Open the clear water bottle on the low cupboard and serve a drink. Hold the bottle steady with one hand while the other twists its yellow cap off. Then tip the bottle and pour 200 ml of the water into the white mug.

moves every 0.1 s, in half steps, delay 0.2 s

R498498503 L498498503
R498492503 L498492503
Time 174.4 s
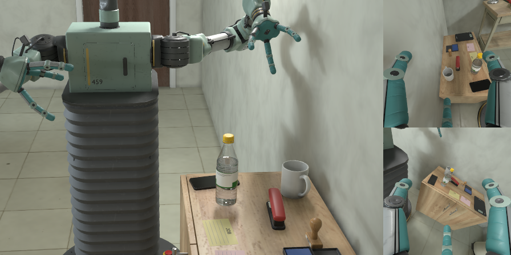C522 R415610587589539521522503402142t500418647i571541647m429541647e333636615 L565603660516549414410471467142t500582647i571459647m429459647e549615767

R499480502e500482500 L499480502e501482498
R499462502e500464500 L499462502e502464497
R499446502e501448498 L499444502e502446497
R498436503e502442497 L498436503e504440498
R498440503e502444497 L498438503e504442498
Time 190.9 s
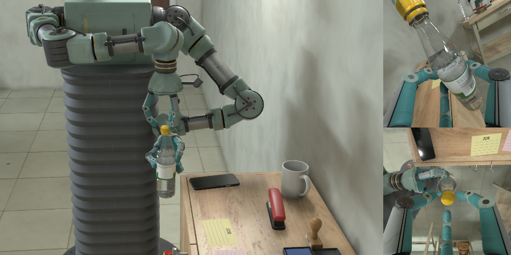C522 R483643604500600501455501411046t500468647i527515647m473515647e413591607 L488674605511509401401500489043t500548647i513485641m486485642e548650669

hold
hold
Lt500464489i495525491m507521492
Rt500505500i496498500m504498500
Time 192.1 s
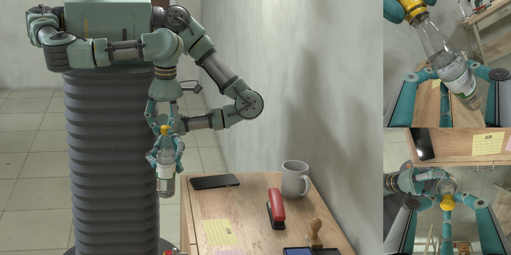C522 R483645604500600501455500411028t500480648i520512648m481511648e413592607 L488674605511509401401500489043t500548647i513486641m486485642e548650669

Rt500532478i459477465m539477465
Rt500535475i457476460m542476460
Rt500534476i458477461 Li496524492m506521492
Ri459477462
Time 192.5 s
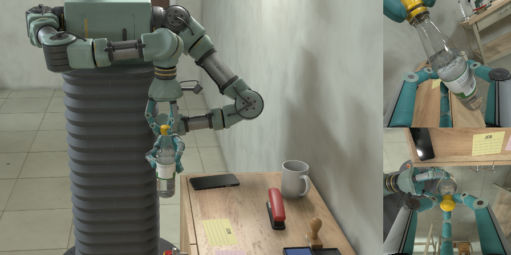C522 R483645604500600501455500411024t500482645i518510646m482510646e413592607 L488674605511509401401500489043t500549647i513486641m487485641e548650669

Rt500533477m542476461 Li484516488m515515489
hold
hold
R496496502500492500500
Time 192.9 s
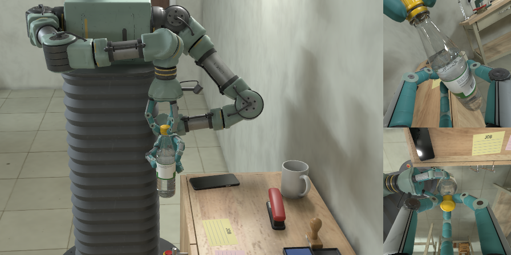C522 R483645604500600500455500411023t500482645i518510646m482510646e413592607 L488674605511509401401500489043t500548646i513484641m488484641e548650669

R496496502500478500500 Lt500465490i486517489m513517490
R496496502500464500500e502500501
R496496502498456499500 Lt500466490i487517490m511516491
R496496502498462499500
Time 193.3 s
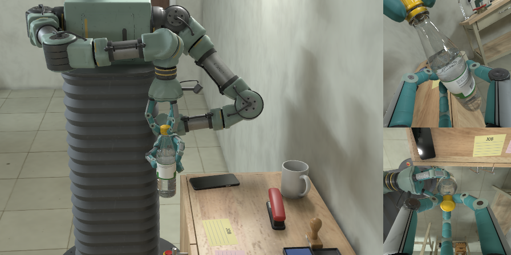C522 R483645604500600500464500407023t500482645i517511646m481509646e413592607 L487674605511509401401500489043t500547646i512484641m488483641e548650669

R496496502500474500500t500533478i460474462m544480460 Lt500467491i488516491m510516492
R496496502500486500500i462472462m545482460
R498496503500492500500
R498496503500494500500t500532478i463470463m546483460
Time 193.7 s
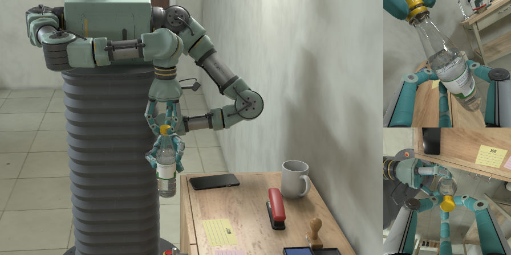C522 R483645604500600500481500402023t500483645i514514645m479506646e413591607 L487674605511509401401500489043t500547646i512484641m489483641e548650669

R496496502500494500500
R496496502500494500500i464470463m547484460
R496496502500492500500
Ri464469463m547485460
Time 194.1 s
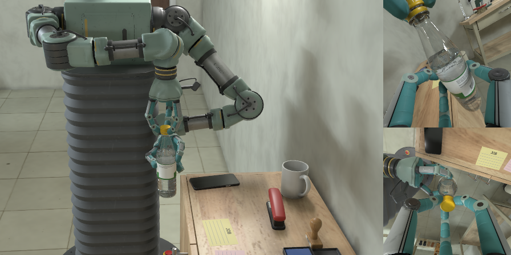C522 R483645604500600500485500401023t500482645i514514645m479506646e413591607 L488674605511509401401500489043t500547646i512484641m489483641e548650669

R496496502500492500500
Rt499532478i465468462m548486459
R498496503500492500500
R499496502500492500500
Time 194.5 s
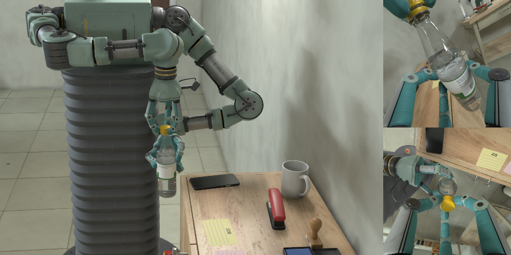C522 R483645604499600500488500401023t500482645i514514645m479506646e413591607 L488674605512509401401500488043t500547646i512484641m489483641e547651669

R499496502500492500500t499532479i465467462m549487459
R496496502498492499500
R496496502498492499500t499532479i466466462m549488459
R496496502500492500500
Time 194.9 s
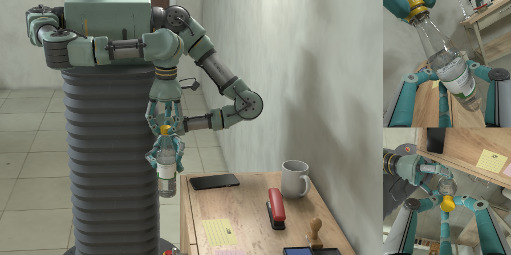C522 R483645604499600500491500400023t500482645i514514645m480506646e413590607 L488674605512509401401500488042t500547647i511484641m489483641e547651669

R496496502500492500500t499532479i466465461m550489458
R498496503500492500500t499532479
R498496503500492500500t499532479
R498496503500490500500t499532479i466464461m550490458
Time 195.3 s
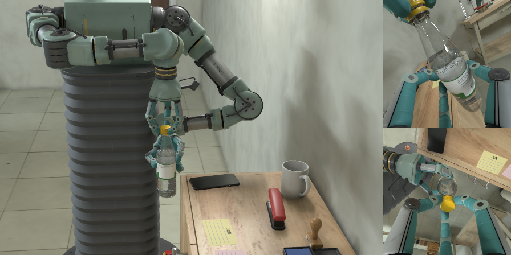C522 R483645604499600500494500400023t500482645i515514646m480506646e413590607 L488674605512509401401500488042t500547647i511484640m489484640e547651669

Rt498532479i467464461
R496496502500490500500t498532479
Rt498531479m551491457
R496498502500500500500t498531479i467463461 L498496503500500500500
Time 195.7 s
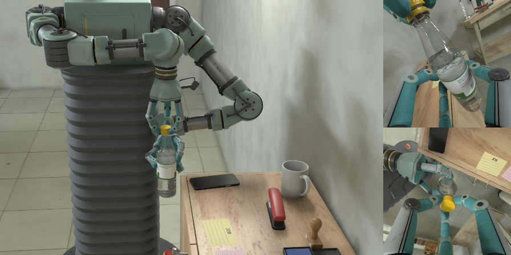C522 R483645604499600500497500400023t500482645i515514646m480506646e413590607 L488674605513509401401500487042t500547647i511484640m489484640e547651669

Rt498531479m551492457
R498496503t498531479i467463461
R498496503t498531479i467463461
Rt498531479
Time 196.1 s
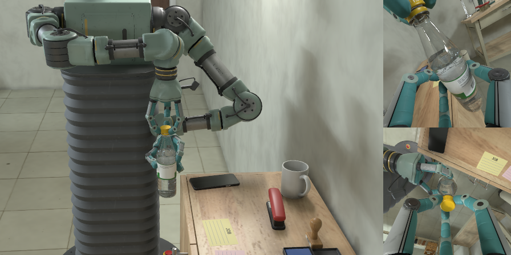C522 R483646604499600500495500400023t500482645i516513646m481507646e413590607 L488674605514509401401501486042t500547647i510484640m489484640e546652669

Rt498532479i467463461
Rt498530481i466464462m550491459 L497496501
Rt499516492i478479484m532490481
Rt500499500i499500500m500499500
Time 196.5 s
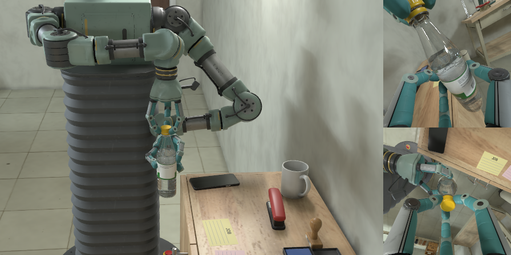C522 R484646604499600500495500400023t500482645i516513646m481508646e414590607 L488674605515509401401501485041t500547647i510484639m489484640e546652669

Rt500499500i501500500m499501500
Rt500498500i503500500m499503500
Rt500498500i504500500m499504500
Rt500491500i509502500m493507500
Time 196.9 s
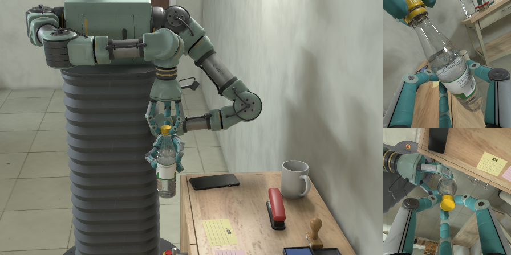C522 R484645604499600500496500400029t500479646i518515647m478507647e414590607 L488674605513509401401501487042t500547647i510483640m489484641e547651669

Rt500486500i512503500m492508500 Lt500468491i491516493
Rt500490500i509502500
Ri504501500m497504500
Rt500500501i501500500 Lt500469492i492517494m509515493
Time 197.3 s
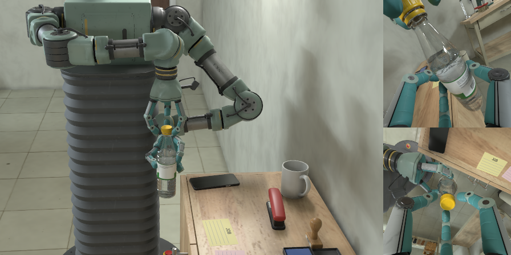C522 R483645604499600500497500400051t500466646i529517647m471515647e414590607 L488674605513509401401500487042t500547647i510483640m489483641e547651669

hold
hold
Lt500470492i493516493
Lt500471493m508514494
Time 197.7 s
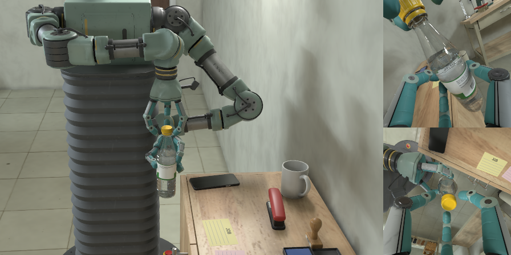C522 R483645604499600500497500400051t500466647i529517647m470516647e414590607 L488674605513509401401500487042t500547647i510483641m489483641e547651669

Li494516494
Lt500472493m507514494
R498496503500510500500t500503500i497498500m503499500
R499496502498544499500t500505499i495497499m505498499
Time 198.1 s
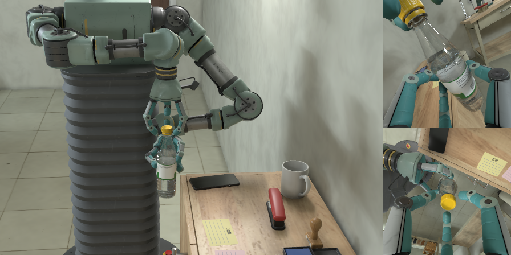C522 R483645604499600500497500400051t500466647i529517647m470516647e414590607 L488674605513509401401500487042t500547647i510483641m488483641e547651669

R500496500499584497500t500503500i498498500m503499500
R499498497499612497500t500506498i494496498m507496498e503532502
R501498496499624497500t500499500i500500501m500500501
R498498499500626500500 Lt500471493m508514493
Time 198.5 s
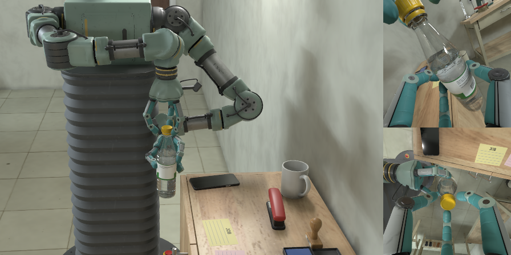C522 R484645604500600500452500412039t500472646i524514646m476514646e414592607 L488674605513509401401500487042t500547647i510483641m488483641e547651669

R499498502500626500500t500497501
R498498503500626500500i501501500m499501500e506506502 L498496503
R498496503500626500500
R496496502500626500500e503494499
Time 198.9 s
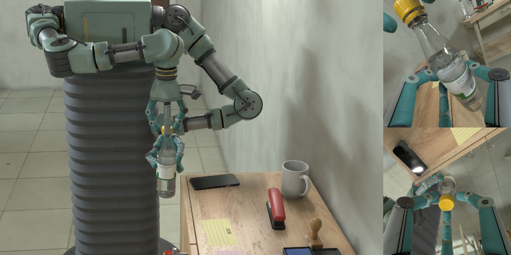C522 R484646604500600500405500468044t500469647i526515647m474515647e414596608 L488674605513509401401500487042t500547647i510483641m488483641e547651669

R497496501500626500500e504494501
R497496501500626500500
R498496503500626500500e502496501
R497498505500626500500
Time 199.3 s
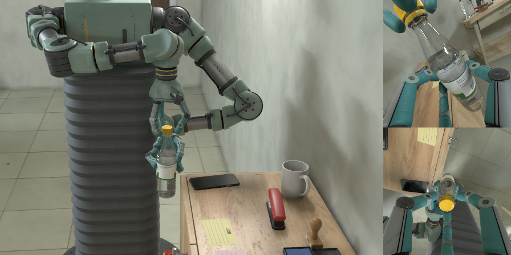C522 R484645603500600500408500539044t500469647i526515647m474515647e414596607 L488674605513509401401500487042t500547647i510483641m488483641e547651669

R498498503500626500500e502500501
R496498502500628500500e502502501
R497496501500628500500
R496496502500628500500e504498501 Lm509513493
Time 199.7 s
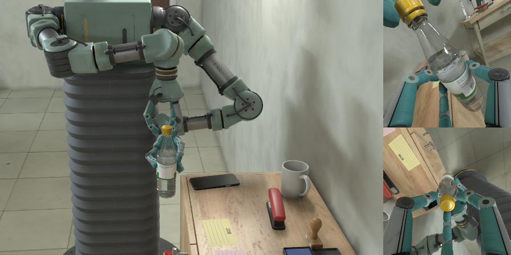C522 R484646604500600500450500587044t500469647i526515647m474515647e414596607 L488674605513509401401500487042t500547647i510483641m488483641e547651669

R498498503500626500500
R498498503500626500500e502500501
R498496503500616500500t500505500i496497500m504497500e502496501
R498496503500582500500t500512500i490494500m510494500
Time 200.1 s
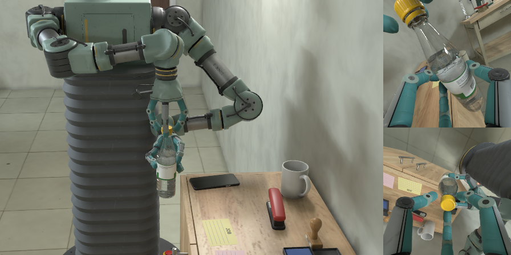C522 R484645603500600500531500595044t500470647i526515647m474515647e414596607 L488674605513509401401500487042t500547647i510483641m488483641e547651669

Rt500512500i490494500m510494500
Rt500503499i496498499m504498499 Lt500472493i494517493
Rt500506497i490495495m510494495
Rt500511494i484491491m516490491
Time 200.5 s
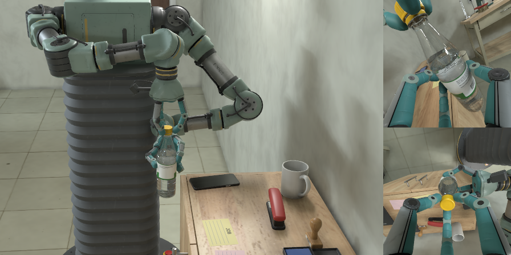C522 R484645604500600500555500584028t500479647i520511648m481511647e414596607 L488674605513509401401500487042t500547647i510483641m488483641e547651669

Rt500514494i482490491m517490491
hold
Lt500471493i493518492m510513493
hold
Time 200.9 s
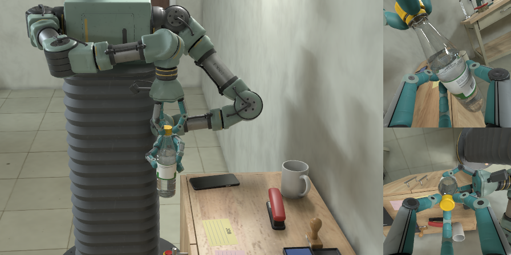C522 R484646604500600500555500584026t500479646i518510646m482510646e414596607 L488674605513509401401500487042t500547647i510483641m489483641e547651669

hold
R497496501500492500500
R497496501500484500500
R496496502500472500500
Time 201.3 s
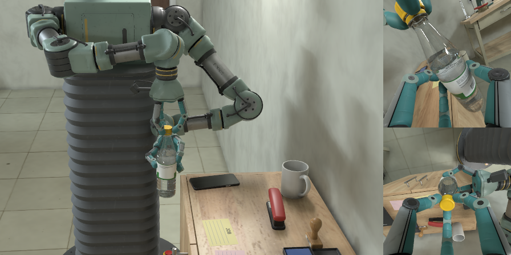C522 R484646603500600500553500585026t500479646i518510646m482510646e414596607 L488674605513509401401500487042t500547647i510483641m489483641e547651669

R498496503498462499500
R496496502498446499500
R496496502498430499500
R496496502500408500500i487488492m519494491
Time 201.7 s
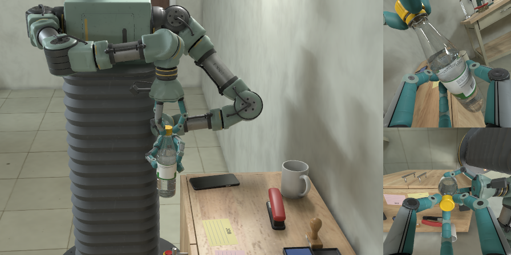C522 R484646603500600500536500593025t500479646i516512646m480508646e414594607 L488674605513509401401500487042t500547647i510483640m489483641e547651669

R496496502500394500500 Lt500470493i492519492m510514493
R499496502500406500500i491484492m522498490
R498498503500518500500i492480492m523501491 L498496503500500500500
Ri494477492m523504492
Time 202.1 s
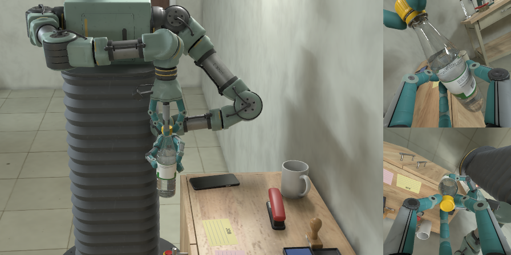C522 R484646603500600500483500598026t500480646i512517645m479503645e413590607 L488674605513509401401500487042t500547647i510483640m489484640e547651669

Ri493475491m520507493
Lt500468491i492515494m507515494
R496496502i487478490m516503494
Rt500516492i479475484m521500490 Lt500467491i490516493m508515493
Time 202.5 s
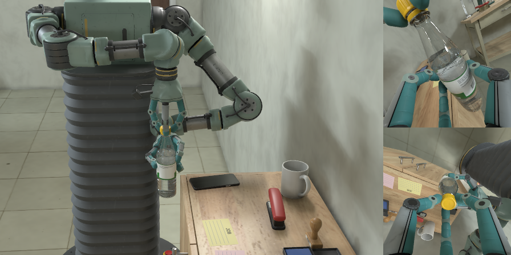C522 R484646603500600500505500600025t500480646i520514647m484506645e414591607 L488674605514509401401501486042t500548647i510484640m490484640e547652669

Rt500527483i466469469m534492477
Rt500533477i461467459m540488468
Ri460466458
Ri461466460m538490470 L499496502
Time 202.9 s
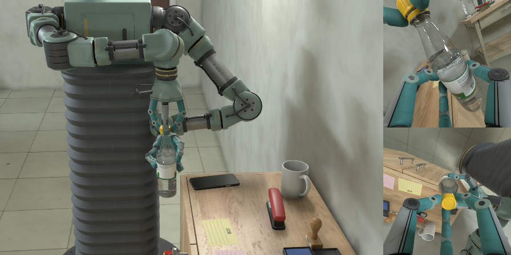C522 R484646603500600500505500600023t500481645i520514647m486505644e414591607 L488674605514509401401501486042t500548647i510484641m490484640e546652669

Ri461465460 Lt500468491i491515493m507515494
hold
Rm538491471
Rt500530480i461466460m537490472
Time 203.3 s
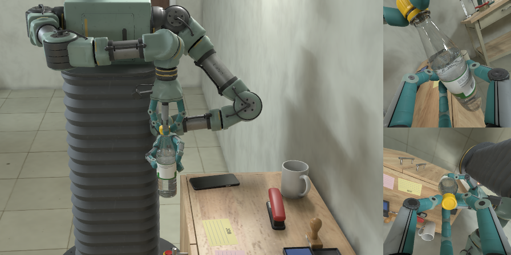C522 R484646603500600500505500600022t500482645i520514647m486505644e414591607 L488674605514509401401501486042t500548647i511484641m490484641e547651669

Rt500516492i477481486m518493490
Rt500499500i500500501m501500500
Rt500498500i501500500m499501500
Rt500498500i503500500m499502500
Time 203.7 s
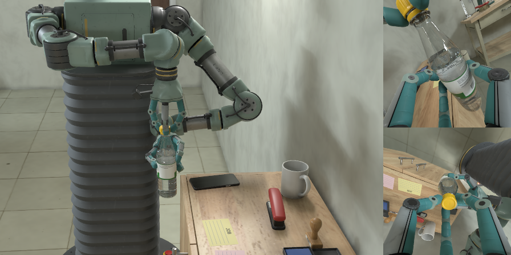C522 R484646603500600500505500600025t500480645i519515647m484505645e414591607 L488674605514509401401501486042t500548647i510484641m490484641e547651669

Rt500498499i504500499m499502499
Rt500492500i507501499m493507500
Rt500492501m492509501 Lt500469492i493515494m507514494
Ri503500500m491509501
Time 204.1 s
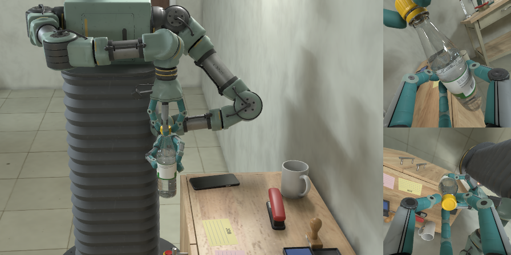C522 R484646603500600500505500600037t500474645i525516646m478510645e413591607 L488674605513509401401501487042t500547647i510483641m489483641e547651669

Rt500497501m496505501 Lt500471492m507514494
Rm499501501 Li494515495
Ri500499500
hold
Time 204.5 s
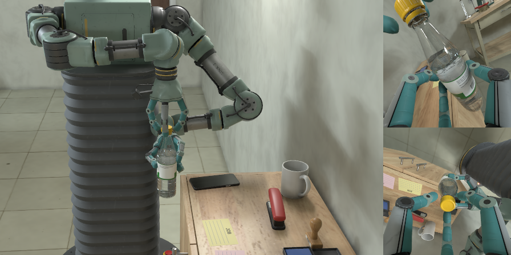C522 R484646603500600500505500600046t500470646i527516646m473516646e413591607 L488674605513509401401500487042t500547647i510483641m489483641e547651669

Lt500472493m506514495
Li495515495
hold
Lt500473493
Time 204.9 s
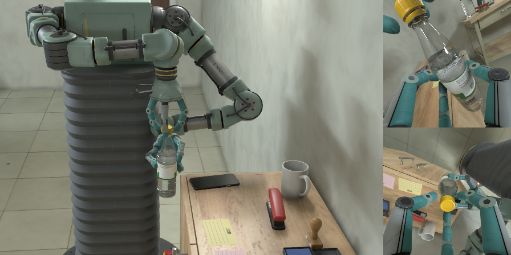C522 R484646603500600500505500600046t500470646i527516646m473516647e413591607 L488674605513509401401500487043t500547647i510483641m489483641e547651669

R498496503500508500500i499499500m502499499 Lm505513495
R499496504500532500500t500503499i495497498m506496498
R501496506500558500500t500499500i499500500m501499500
R501498506500564500500t500500501m499501501e507522504
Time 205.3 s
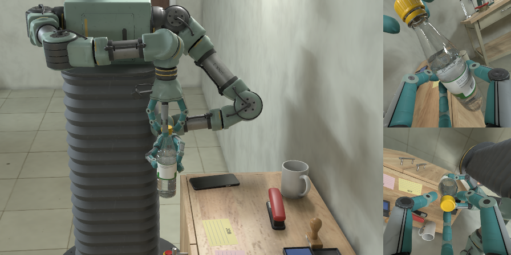C522 R484645603500600500510500600043t500470646i526515646m475514646e414591607 L488674605513509401401500487043t500547647i510483641m488483641e547651669

R499498504500554500500t500503501i498499501m502499501 Lm507514494
R499498504500534500500m504498500
R498496503t500505500i496498500
Rt500505500i496497500m504497500
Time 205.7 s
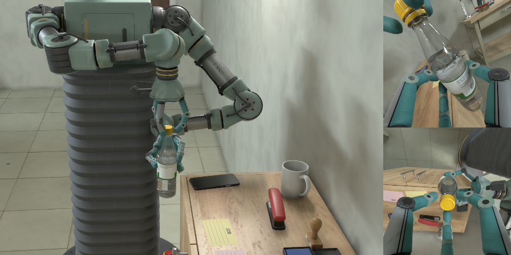C522 R485645604500600500541500591038t500473647i524514647m477513647e414594608 L488674605513509401401500487043t500547647i510483641m489483641e547651669

Rt500505500i496497500m504498500
Rt500505500i496498500m504498500
Rt500501500i499500500m504498500
Rt500502499i498499499m502499499
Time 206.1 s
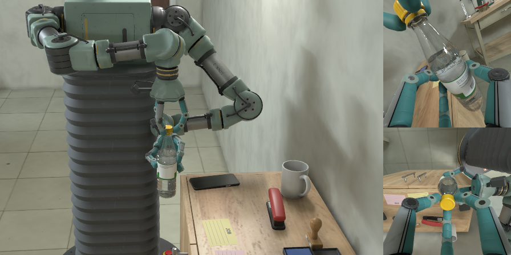C522 R485645604500600500543500590029t500478647i520512647m481511647e415594608 L488674605513509401401500487043t500547647i510483641m489483641e547651669

Rt500517492i479487488m520488488
Rt500530483i465479474m533481474
Rt500527484i467481476m531482476
Rt500526485i468482477m531482477
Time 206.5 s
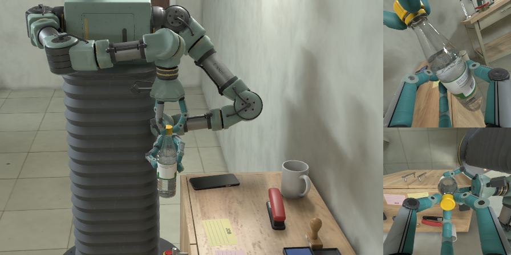C522 R484645604500600500543500590025t500480646i519510646m483510646e415594608 L488674605513509401401500487043t500547647i510483641m489483641e547651669

hold
hold
hold
hold
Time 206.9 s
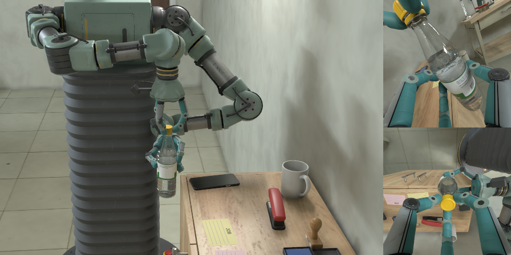C522 R484645604500600500543500590024t500480646i519511646m483510646e415594608 L488674605513509401401500487043t500547647i510483641m489483641e547651669

hold
R498496503499492497500
R498496503498478499500
R498496503500464500500 Li495516495m508513494
R497496501500456500500
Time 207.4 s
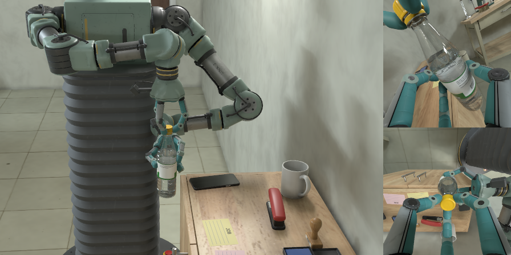C522 R485646604500600500539500592024t500480646i518511646m483509646e414594607 L488674605513509401401500487043t500547647i510483641m489483641e547651669

R497496501500460500500
R496496502498472499500i471479478m533485477
R498496503t500528483i469476474m538485472
R498496503500492500500t500532480i467473469m541484467
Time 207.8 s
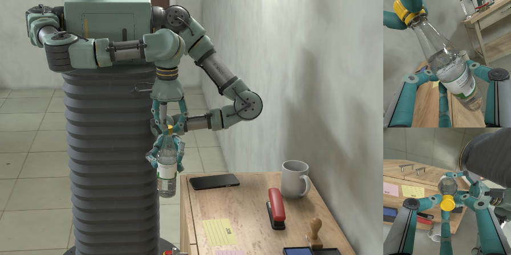C522 R484646604500600500518500598024t500480646i515514645m481506646e414592607 L488674605513509401401500487043t500547647i510483641m489483641e547651669

R498496503500494500500t500534476i464471464m544483462
R498496503500492500500t500534477
R498496503500492500500i465470464m545484462
R498496503500492500500
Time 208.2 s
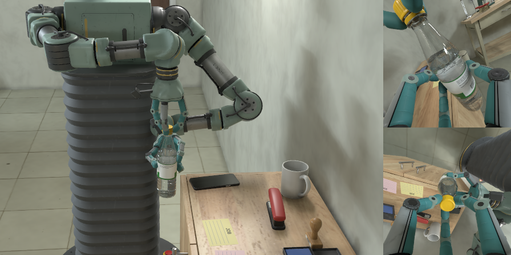C522 R485646604500600500514500599023t500481645i515514645m481506645e414592607 L488674605514509401401500486043t500547647i510482641m489483641e547651669

R496496502500494500500
R498496503500492500500i466469464m546485461
R498496503500492500500
R498496503500492500500
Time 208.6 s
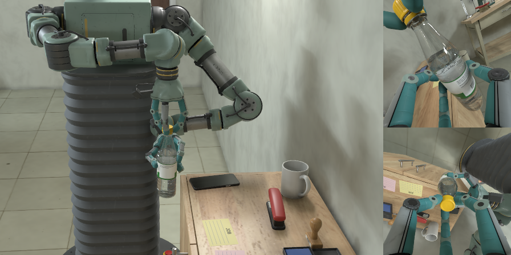C522 R484646604500600500510500600023t500481645i515514645m481506645e414592607 L488674605514509401401500486043t500547647i510483641m489483641e547651669

R498496503498492499500i466467464m546487462 Lt500472493i495517494
R498496503499492497500
R496496502501492498500 Lt500471493m509513494
R496496502500492500500t499533477i467466463m547488461
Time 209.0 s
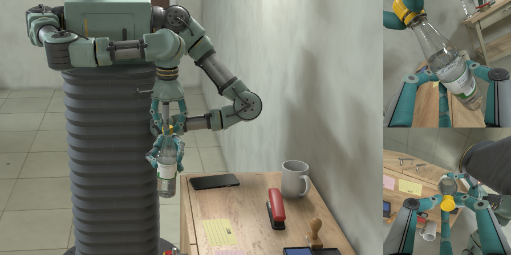C522 R485646604500600500507500600023t500481645i515514645m481506645e414591607 L488674605514509401401500486042t500547647i509483640m489483641e546652669

R499496502500490500500
hold
R498494503500490500500t499533478i467465463m547489461 Li495517495m510513493
R498494503500490500500
